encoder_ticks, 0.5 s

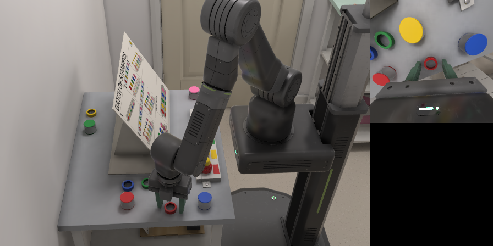R joints -48 47 103 0 30 -22, 386 268 18, 0 0 -100, -94 34 0, 54. Torso joints 469. Base. Camera 385 1047 1013, -4 -75 -66, -100 5 0
1499,2583,3220,2048,2392,1797,54,469,0,0,2048

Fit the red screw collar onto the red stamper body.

1502,2586,3221,2055,2385,1788,29,469,0,0,2048
